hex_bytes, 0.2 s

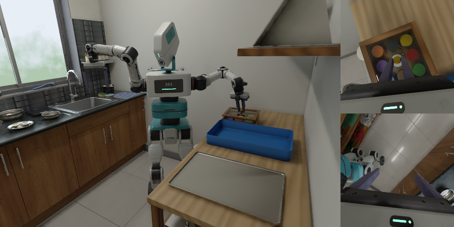R -526 255 1415, 0 100 0, -100 0 -2, 128. L 543 502 1503, 26 93 27, 73 -1 -68, 27. Base. Camera 614, -1 32 95, 100 3 0

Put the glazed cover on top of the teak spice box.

8008008008008008000007B57D584982D7CE810D98800800800
